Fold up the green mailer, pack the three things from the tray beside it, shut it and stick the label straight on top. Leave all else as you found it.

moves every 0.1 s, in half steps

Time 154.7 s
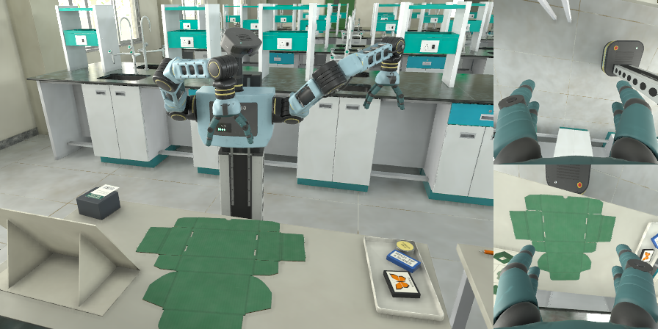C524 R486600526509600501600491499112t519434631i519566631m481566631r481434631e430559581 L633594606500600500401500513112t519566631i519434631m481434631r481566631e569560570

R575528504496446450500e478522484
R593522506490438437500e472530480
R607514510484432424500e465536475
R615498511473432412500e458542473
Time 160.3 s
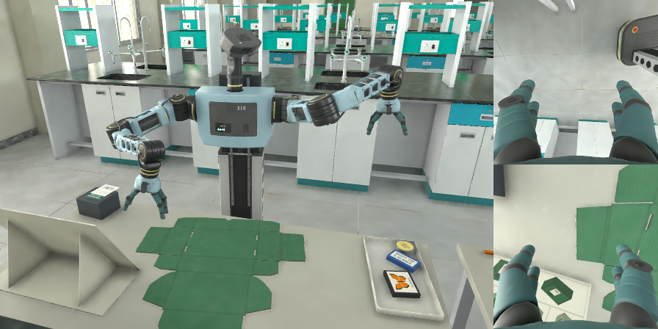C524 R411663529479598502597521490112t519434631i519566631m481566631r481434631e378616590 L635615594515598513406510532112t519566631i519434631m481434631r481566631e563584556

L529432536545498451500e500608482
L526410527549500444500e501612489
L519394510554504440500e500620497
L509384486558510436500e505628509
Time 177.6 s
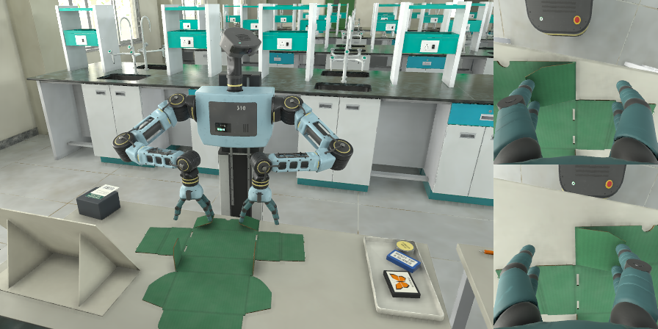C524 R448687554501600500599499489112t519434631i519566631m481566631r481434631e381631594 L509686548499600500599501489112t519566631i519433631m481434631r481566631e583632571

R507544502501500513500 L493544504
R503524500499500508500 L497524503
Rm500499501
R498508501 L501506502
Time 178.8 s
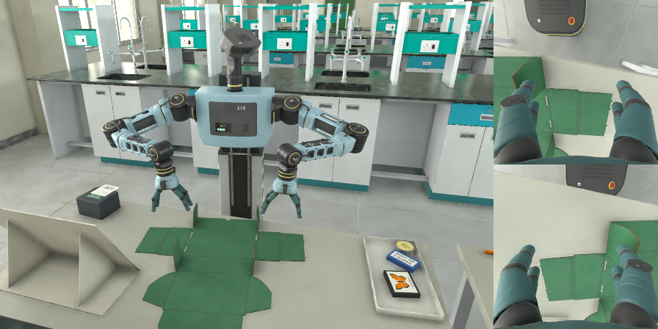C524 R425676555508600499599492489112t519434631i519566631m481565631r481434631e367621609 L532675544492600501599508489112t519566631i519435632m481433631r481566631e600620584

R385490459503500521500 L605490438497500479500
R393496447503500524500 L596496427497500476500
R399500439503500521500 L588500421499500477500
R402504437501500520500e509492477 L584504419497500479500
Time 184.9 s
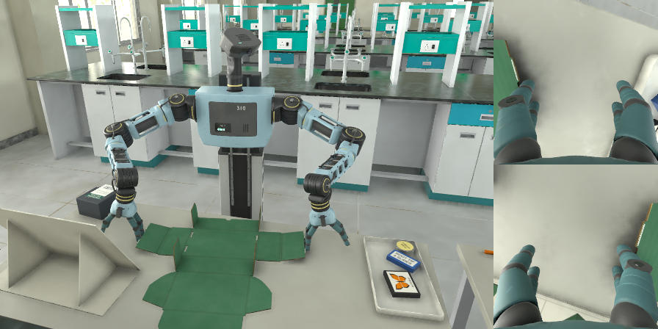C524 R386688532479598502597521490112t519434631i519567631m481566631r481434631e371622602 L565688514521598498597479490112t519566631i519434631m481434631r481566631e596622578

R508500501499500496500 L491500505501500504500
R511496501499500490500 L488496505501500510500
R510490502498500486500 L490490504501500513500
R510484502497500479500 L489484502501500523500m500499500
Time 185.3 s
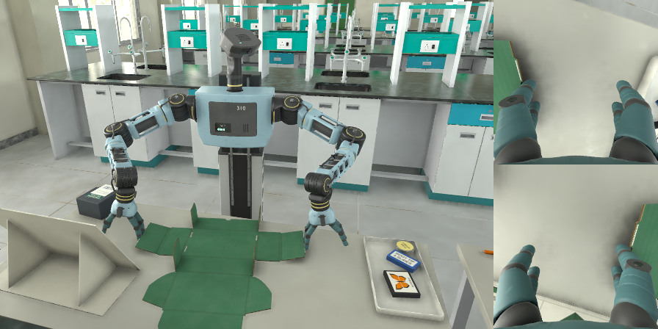C524 R388688532484599501598516490112t519434631i519565632m481564632r481434631e371622602 L564688514516599498598484490112t519566631i519436632m481436631r481566631e596622579

R511480501498500470500 L487480503502502530500
R521476500497500463500i500502499 L477476504503502537500i500497499m500497499
R531474499497500457500m500503499 L469474504503500543500i500496499m500496499
R543474497496500453500i500503498m500504499 L456474504504500547500i500495498m500495498
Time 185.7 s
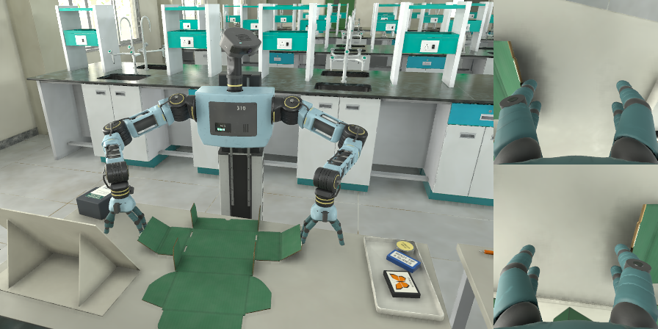C524 R391684531503600500599497490112t519434631i519564632m481564632r481434631e369621605 L560684514497600500599503489112t519566631i519436632m481436632r481566631e599620581

R553476497495500451500i500503498 L447474506505500549500
R564476494495500451500m500503499 L436476508505500549500m500496499
R575480495495500454500i500503499 L426478509505500546500m500497499
R583484494496500461500m500502499 L419484510504500539500
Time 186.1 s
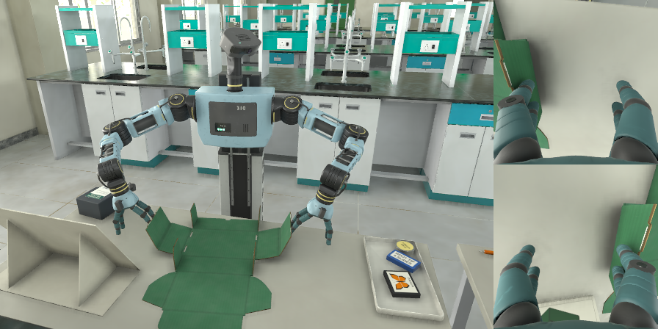C524 R402680530531595497595469490112t519434631i519566631m481566631r481434631e368622607 L550680516469595503595531490112t519566631i519433631m481433631r481566631e599621583

R587488493498500470500 L413488510502500530500
R590490493498500486500e514510477 L411492511500500516500m500498499e483510483
R588490495500500500500 L411490511500500500500
R584488496501500520500i500501500 L417486508499500480500
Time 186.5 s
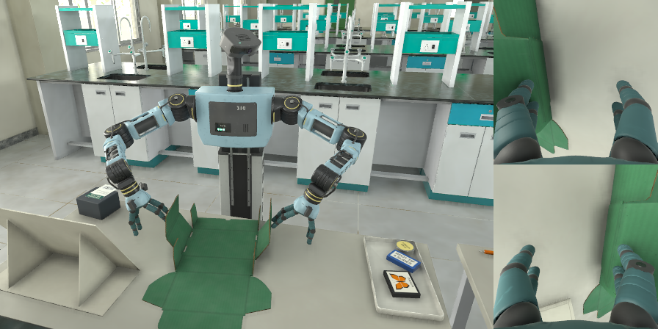C524 R417678529542591496590458491112t519434631i519567630m481567631r481434631e370624604 L535678517458591504590542491112t519566631i519433630m481433631r481566631e597623580

R570484495504500531500 L430482508496500469500i500501500m500499499
R518480500502500530500 L481480503495500470500i500501501
R461478504500500521500i500499501m500500499 L540480497497500479500i500502501
R411474511502500517500m500499500 L590474493498500483500m500500499
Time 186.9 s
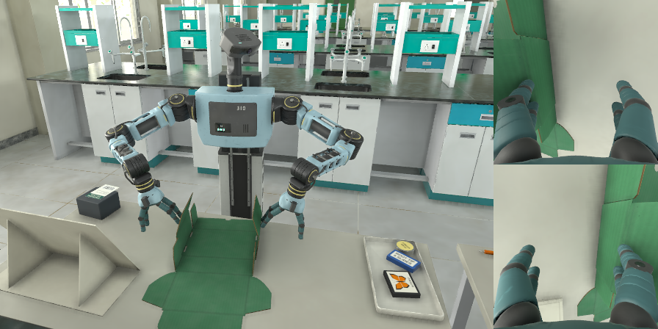C524 R422676528527596497596473490112t519434631i519567631m481567631r481434631e373623599 L530676517473596503596527490112t519566631i519433631m481433631r481566631e593622575

R390466514503500519500 L611466493497500481500m500499500
R384460513503500521500 L615460492497500479500m500499500
R391460512501500523500m500499501 L610460492499500477500
R423470509i500499500 L577470494m500501501
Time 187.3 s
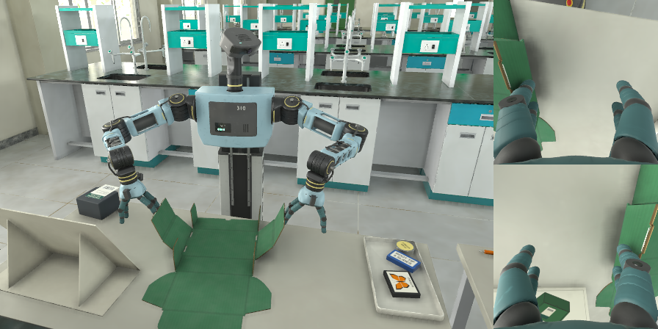C524 R404670530516599498598484490112t519434631i519567631m481567631r481434631e369618603 L548670516484599501598516490112t519566631i519434631m481432630r481566631e598617580

R457484506501500510500 L541484499499500490500
L514494501
Lm500501500
hold
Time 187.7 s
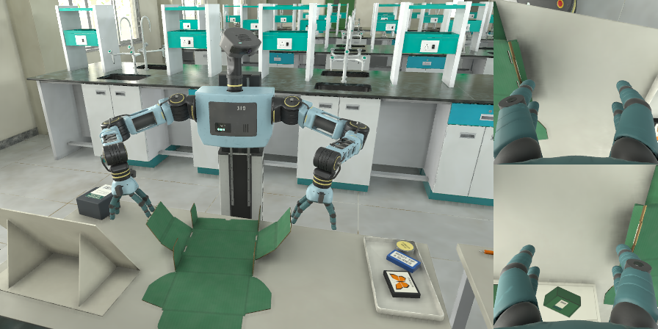C524 R398668531512599499599488490112t519434631i519566631m481566631r481434631e368617605 L554668515488599501599512490112t519566631i519434631m481434631r481566631e599616581

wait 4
R500498503
hold
hold
R500470503500500503500t500512500i500488500m500488500r500512500 L500470503500500497500
R500446497501500507500 L494442502501500492500
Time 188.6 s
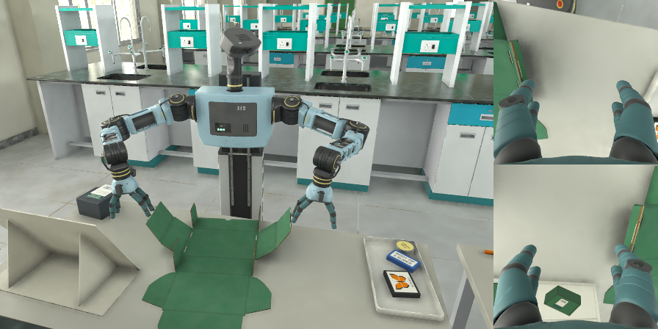C524 R398665531511599499599489490105t519440632i519561632m481561632r481439632e368617605 L554666515489599501599511490112t519566631i519434631m481434631r481566631e599616580

R501446470501500507500t500511500r500511500e518480460 L466418506500500484500
R500468439501500507500t500510499i500491499m500490499r500510499 L431418512499500480500
R497488415501500507500t500511499i500490499m500490499r500511499 L397440516498500483500e449490438
R497496405t500511500i500490500m500489500r500511500 L376468516e439498436
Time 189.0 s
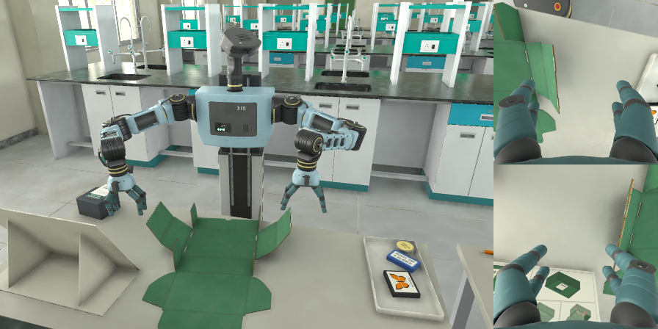C524 R398660521507600500599493490079t519453631i519549631m481549631r481452631e372614596 L542653517499600500599501490112t519566631i519434631m481434631r481566631e594614574

R501498406500500506500t500512500i500489500m500489500r500512500 L366488516500500494500e428508436
R509500413497500505500t500512500i500488500m500488500r500512500 L363496516
R524502424494500505500t500505500i500489500m500489500r500511500 L361500517
R536504432490500506500t500505500i500496500m500495500r500505500 L363504516e413496446
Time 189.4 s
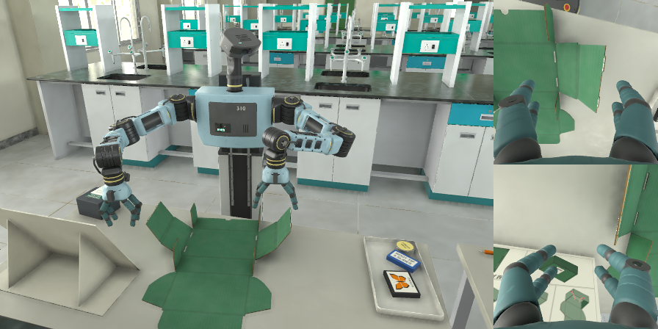C524 R399660506505600499599495490056t519464631i519537631m481536631r481464631e384613583 L518653519501600500600499490112t519566631i519434631m481434631r481566631e581615563

R552506444487500506500i500495500m500495500r500504500 L368516516e414492453
R565508456487500506500t500506499i500494499m500494499r500506499 L376530516
R579510469484500506500t500501500i500497500m500498500r500502500 L387552513
R588510473483500504500 L397574513
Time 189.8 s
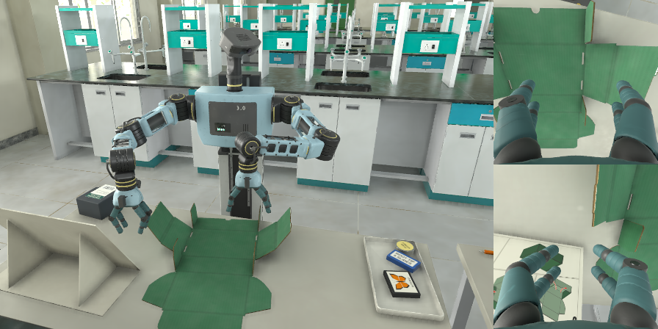C524 R410662498501600492599498490048t519468631i519532631m481532631r481468631e392612577 L498659521501600501599499490112t519566631i519434631m481434631r481566631e566615556

R594512477481500503500 L406592511
R596512480481500503500 L411604511
R596512483481502503500 L426612509
R596512483483500504500 L441612509
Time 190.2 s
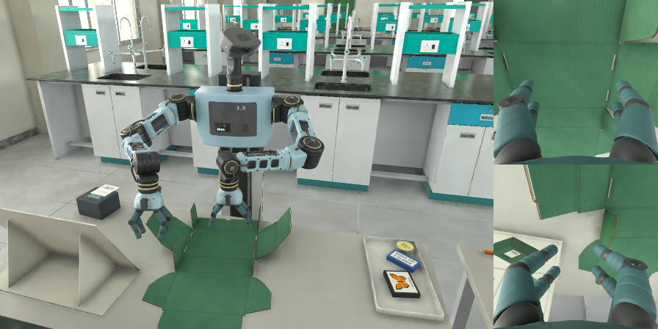C524 R426664493499598481599499490050t519467631i519533631m481533631r481467631e397615575 L483676523501600501600499490112t519566631i519434631m481434631r481566631e553622555

R595518484484500503500 L466582506
R588524485487500503500 L484546503
R562518491
hold
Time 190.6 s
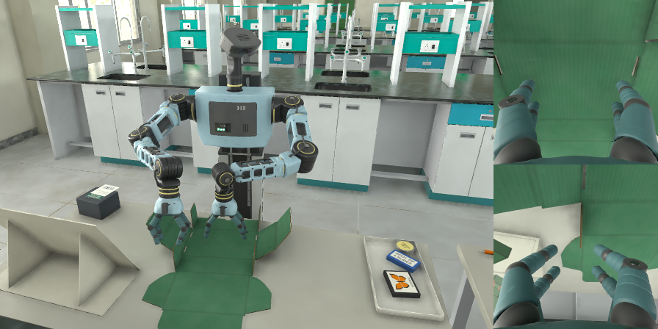C524 R439667490497597475599501490050t519467631i519533631m481533631r481467631e405617572 L480684523500600501599500490112t519566631i519434631m481434631r481566631e549627556

hold
hold
R500500503499500498500
hold
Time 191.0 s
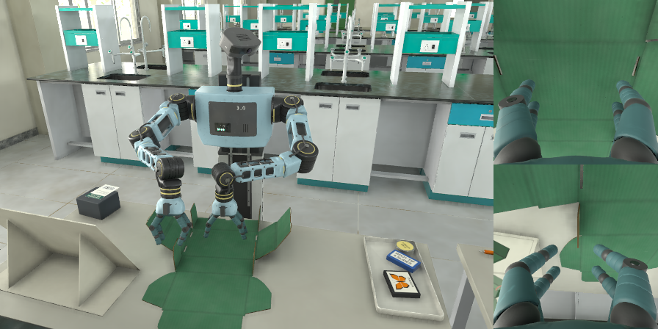C524 R440668490497597475599500490050t519467631i519533631m481533631r481467631e405617572 L479684523500600500599500490112t519566631i519434631m481434631r481566631e549627556

hold
hold
R502506499t500505500i500495500m500495500r500505500 L501522502
R505514496 L502542499
R505520493t500505500i500495500m500495500r500505500 L502548499
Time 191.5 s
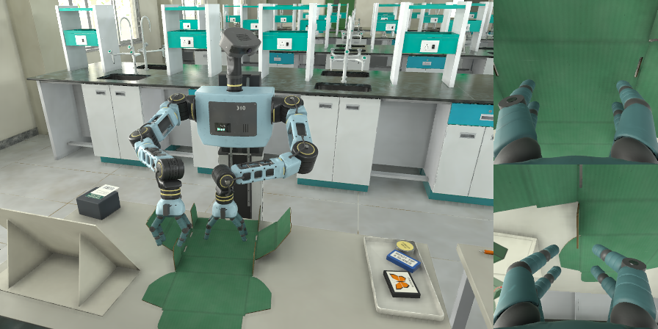C524 R440669490498597474599500490044t519470631i519530631m481531631r481470631e406618572 L480687523500600500599500490112t519566631i519434631m481434631r481566631e548628556

R505522493t500505500i500494500m500495500r500505500 L502536499
R503522495t500505500i500494500m500495500r500505500 L501526502498500501500
R502524496t500505500i500494500m500494500r500505500 L501520502
R500524497t500505500i500494500m500494500r500505500
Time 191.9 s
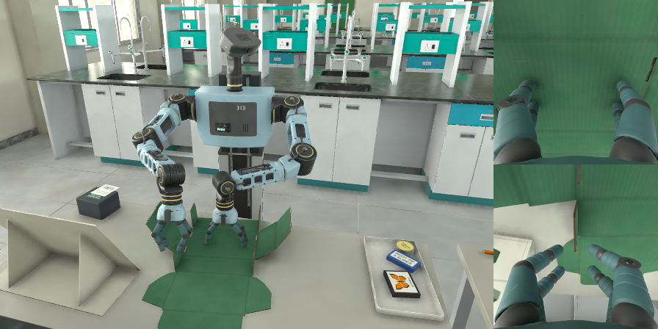C524 R441673488498597474599500490033t519476631i519524631m481525631r481475631e408619571 L480692523500600500599500490112t519567631i519434631m481434631r481567631e548630557

R500526494t500505500i500494500m500494500r500505500 L501514502
R501526492t500505500i500494500m500494500r500505500
R499524493t500505500i500494500m500494500r500505500 L501514502
R499516496t500505500i500494500m500494500r500505500 Lr500498501
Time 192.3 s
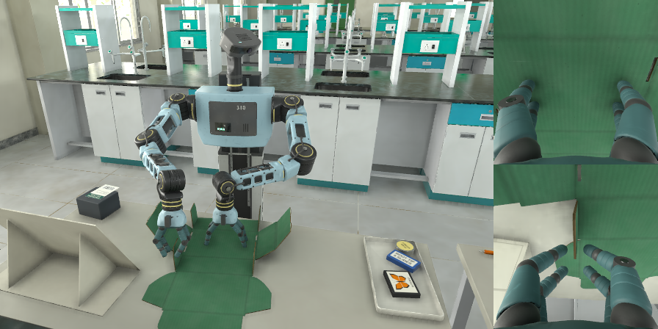C524 R440677487497597474599500489020t519482631i519518631m481519631r481481631e411620571 L480692523500600500599500490112t519567631i519434631m481434631r481567631e548630557

Rt500505500i500494500m500494500r500505500 Lt500498501
Rt500505500i500494500m500494500r500505500
Rt500505500i500494500m500494500r500505500
Rt500505500i500494500m500494500r500505500 Lm500500501
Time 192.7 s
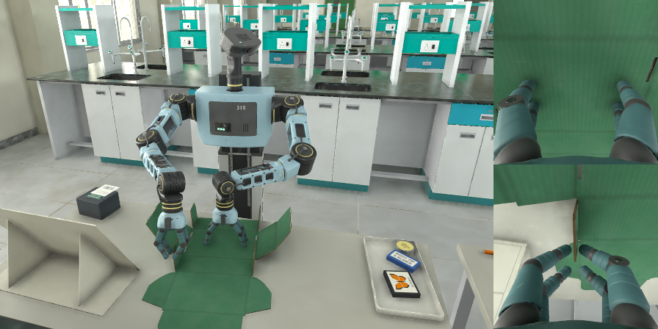C524 R440678487497597474599500490008t519487631i519511631m481512631r481486631e411621571 L480692523500600500599500490112t519567631i519434631m481434631r481567631e548630557

Rt500505500i500494500m500494500r500505500 Lr500497501
Rt500505500i500494500m500494500r500505500
Rt500503500r500505500 Lt500497501
Rt500500499i500499499r500505500
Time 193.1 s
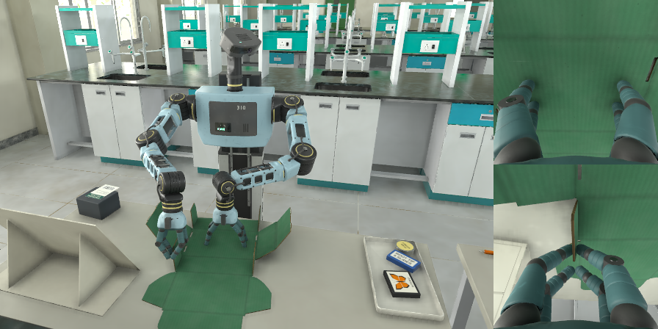C524 R440678487497597474599500490000t519491632i519507632m481506632r481491631e411621571 L480692523500600500599500490112t519567631i519434631m481433631r481567631e548630557

Rt500505498i500491496m500493497r500506497 Lm500501500
R499502498t500514493i500479488m500481489r500518490 Li500501501
Rt500522488i500468479m500470479r500529480
Rt500523486i500466476m500468476r500531478
Rt500522487m500469477r500530479 Li500502501
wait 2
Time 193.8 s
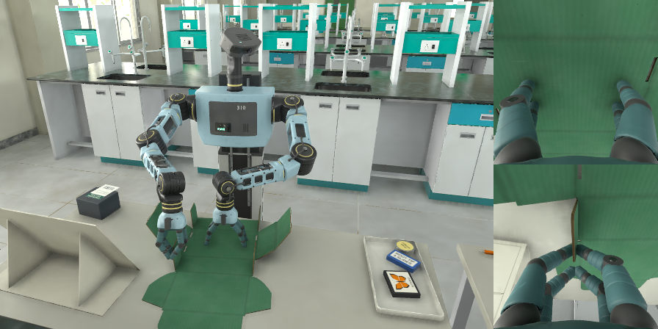C524 R440678487498597474599500490000t519493630i519506631m481504630r481494630e411621571 L480692523500600500599500490112t519566631i519433631m481433631r481566631e548630557

R501494504497500500500e487494501 Lm500502500
R501488513493500501500 Lr500497502e499500498
R503478524490500501500
R503472537487500501500 Li500502500
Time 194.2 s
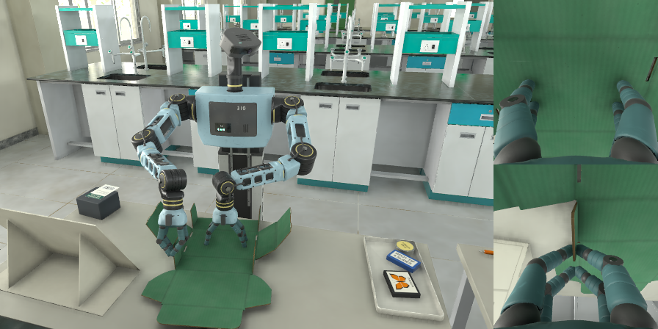C524 R441676489497595470599500489000t519493630i519506631m481504630r481494630e407620572 L480692523500600500599500490112t519566631i519434631m481434631r481567631e548629557

R505472546486500502500 Lr500496502
R506474553484500503500 Li500502500
R507478557484500503500
R509484562484500500500 Li500503501m500502501r500496501
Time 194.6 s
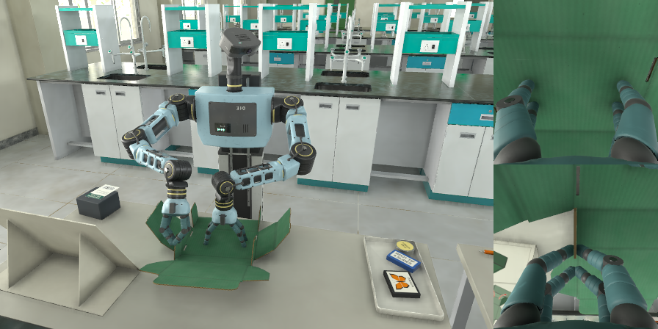C524 R441673497495592460599500489000t519493630i519506631m481504630r481494630e396621577 L479692523500600500599500489112t519566631i519433630m481433630r481566632e548629557

R510490560484498500500 Lt500497502r500496501
R510496560484498500500 Lm500503502
R510506560486500502500
R509512559486500502500 Lt500496501i500504502
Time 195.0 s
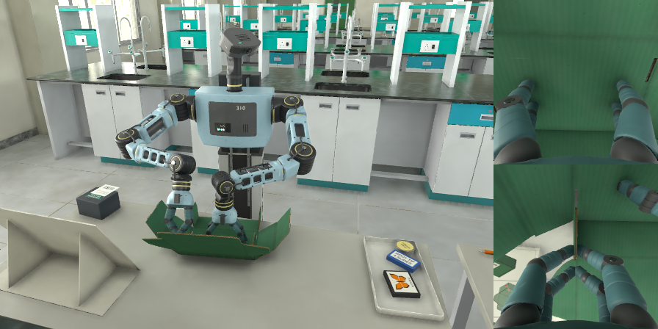C524 R443672507495587450599500490000t518493630i519506631m481504630r481494630e388623583 L479692523501600500599499489112t519566632i519433630m481433631r481566631e547629557

R509520556486500502500
R508526552486500502500
R508530543489500502500 Lm500504502
R506528534491500502500
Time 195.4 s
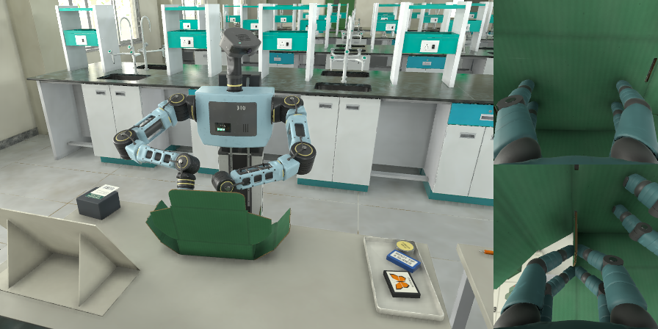C524 R444674515494582442599500490000t518493630i519506631m481504630r481494630e384626588 L479692523500600500599500489112t519566631i519433631m481433631r481565631e547629557

R504522520496500501500 Li500505502m500505502
hold
Lt499497501
Lm500505502r500498501
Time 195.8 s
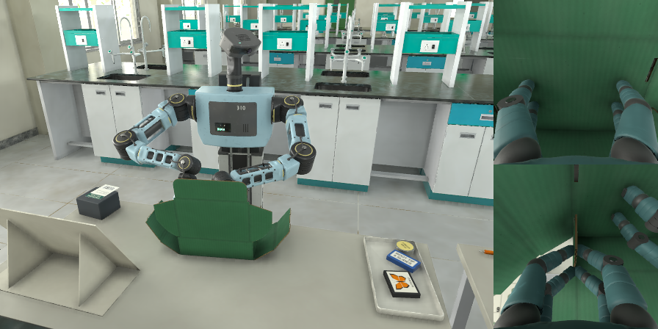C524 R444676517494580441599500489000t518493630i519506631m481504630r481494630e383627589 L479692523500600500599500489112t519566631i519433631m481433631r481566631e547629557

Li500505503
hold
R501510502497500500500t500524485i500462469m500465471r500534473 L503506500500502500500t500487501i500514501m500514501r500487500
R501514507489500502500t500525484i500461467m500464469r500535471 L501492504500504500500t500487500i500513500m500513500r500488500
R502516511486498502500r500536471 L499464508500506500500r500488500
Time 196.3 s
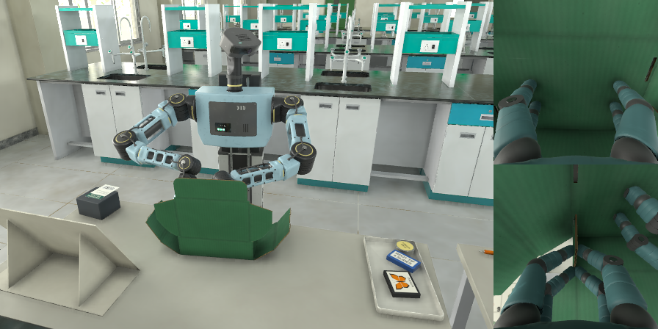C524 R445676517494579439599499489000t518494630i519506631m481504630r481494630e383628590 L479692523500600500599500488104t518558631i519439632m481440632r481560631e548629557

L501428513t500489500i500511500m500511500r500489500
R501510504494500502500 L510410521497502500500t500488500i500510500m500511500r500489500
L529422530494500500500t500488500i500511500m500511500r500489500
R500508500501500502500 L544440538492500499500t500489500i500511500m500511500r500489500
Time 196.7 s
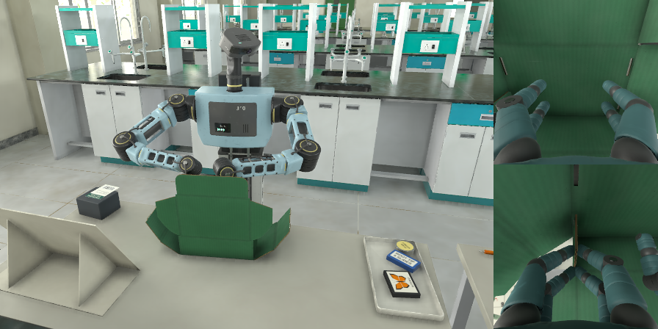C524 R445677518493575435599500490000t518494630i519506631m481504630r481494630e382629591 L481680526500600498599500487076t518544631i519452632m481453632r481547631e552625555

L554452543489500499500t500489500i500510500m500511500r500489500
L558458545487500498500t500495500i500510500m500511500r500489500
L558462545486500499500t500495500i500509500m500504500r500496500
L561468545487500501500i500504500m500505500r500495500
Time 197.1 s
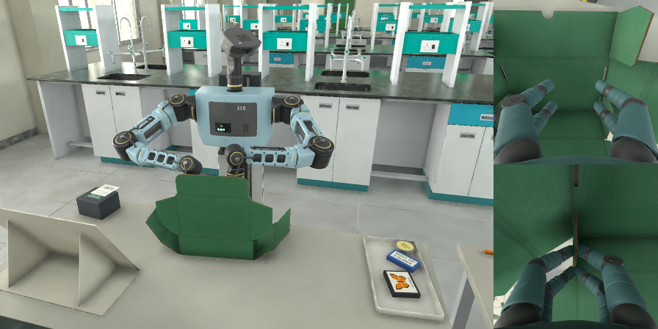C524 R445677518493576435599500490000t518494630i519506631m481504630r481494630e382629591 L490672533500600490599499487057t518536631i519463632m481464632r481536631e564623557

L562472547487500501500t500499500i500500499m500500499r500499500
L563478548487500501500t500489498i500515497m500517497r500483497e575482528
L566484548486500502500t500499500i500502500m500501500r500499500e576484535
L566488548486500502500t500492499i500514498m500513498r500487498
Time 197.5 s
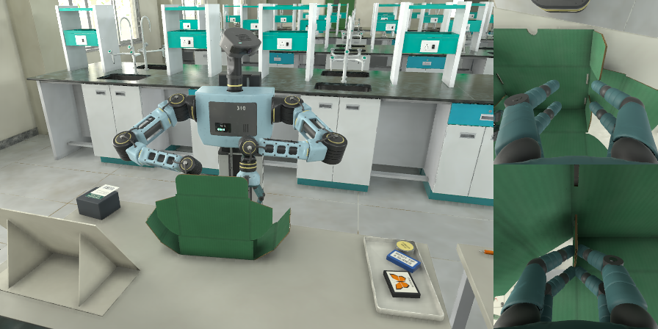C524 R445677518493576435599500490000t518494630i519506631m481504630r481494630e382629591 L500668540498598481599499487041t518528630i519471630m481472630r481527630e576621562

L567492550487500503500t500505501i500496501m500495501r500506501
L555494542490500504500
Rt501525485i499460466 L534496526
L513498512497500500500
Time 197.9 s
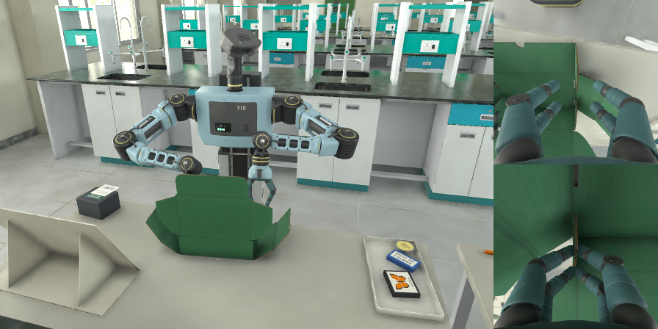C524 R445677518493576435599500490000t518494630i519506631m481504630r481494630e382629591 L510666547496597475599501486048t518533631i519469631m481469631r481532631e588619569

L503500503i500498500
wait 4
L500500500
hold
hold
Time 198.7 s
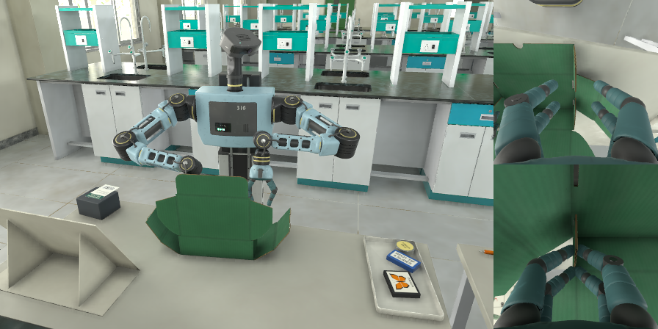C524 R445677518493576435599500490000t519494630i519506631m481504630r481494630e382629591 L510666547497597474599500487050t518533631i519467631m481467631r481533631e588619569

L501504504496500501500t500495500i500505500m500505500r500495500
L501506510490500501500
L501508513486500502500t500495500i500505500m500505500r500495500
L500508516483500502500t500494500i500505500m500505500r500494500
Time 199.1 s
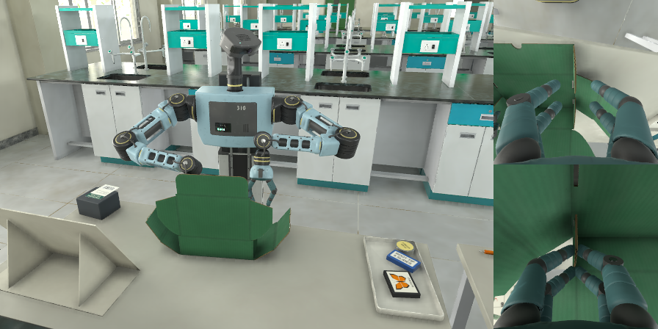C524 R445677518493576435599500490000t519494630i519506631m481504630r481494630e382629591 L511667548496595470599500487042t518529631i519471631m481471631r481529632e589620570

L502510514483500502500t500494500i500505500m500505500r500494500
L502512514484500503500t500494500i500506500m500506500r500494500
L499520508486500502500t500494500i500506500m500506500r500494500
L498528501489500502500t500494500i500506500m500506500r500494500
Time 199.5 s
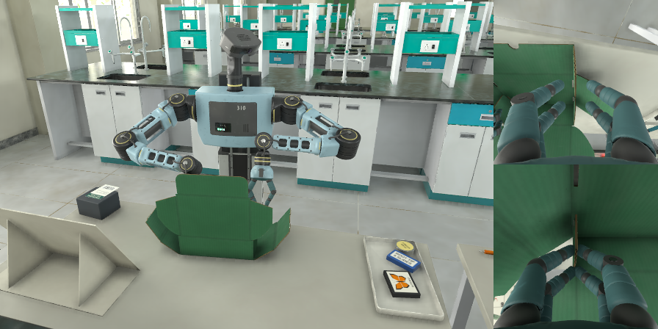C524 R445677518493576435599500490000t519494630i519506631m481504630r481494630e382629591 L511669550495592461599500487029t518522631i519477631m481477631r481523632e590621572

L499536493493500501500t500494500i500506500m500506500r500494500
L498538489t500494500i500506500m500506500r500494500
L498526489t500494500i500506500m500506500r500494500
L498514494t500494500i500506500m500506500r500494500
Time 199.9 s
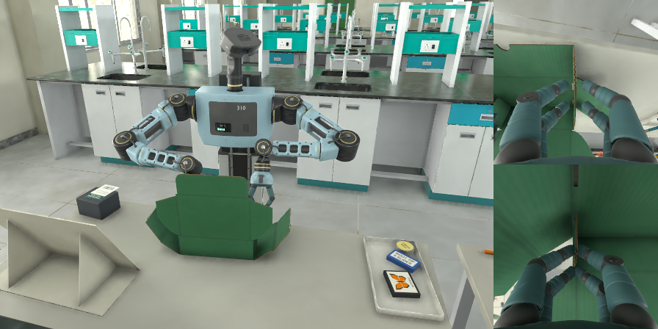C524 R445677518493576435599500490000t519494630i519506631m481504630r481494630e382629591 L511675548494591458599500487015t518515631i519483631m481484631r481516632e590624573

Lt500494500i500506500m500506500r500494500
Lt500494500i500506500m500506500r500494500
Lt500494500i500506500m500506500r500494500
Lt500495500i500506500m500506500r500494500
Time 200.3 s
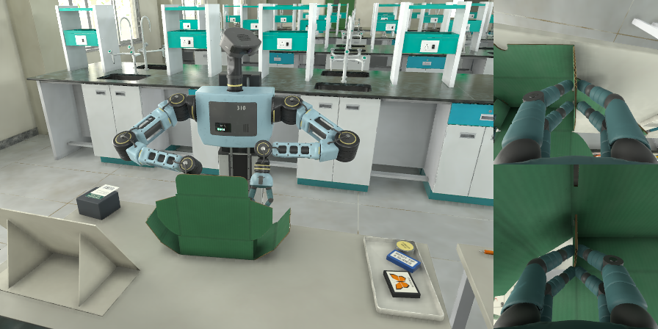C524 R445677518493576435599500490000t519494630i519506631m481504630r481494630e382629591 L510676548494591458599500487002t518508632i519490631m481490631r481510632e590624573

Lt500498500i500506500m500506500r500494500
Lt500493497i500509496m500509496r500491496
Rt500524486i499460465 Lt500483489i500525485m500524485r500476485
Lt500474482i500536472m500535473r500465472
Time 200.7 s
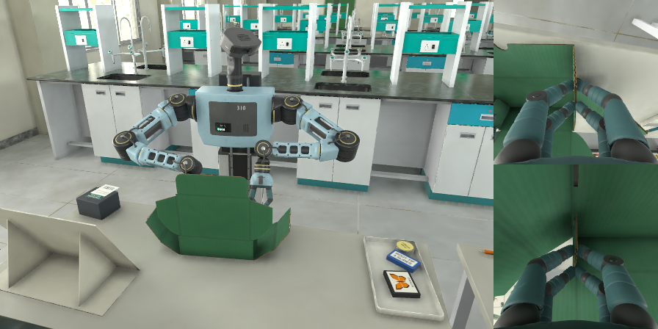C524 R445677518493576435599500490000t519494630i519506631m481504630r481494630e382629591 L510676548494591458599500487000t518506631i519492631m481495630r481504630e590624573

L500498494509500498500t500472481i500538469m500536471r500464470
L498498483523500496500i500538469m500535472
L496496474537500494500
L495496467546500495500m500535471
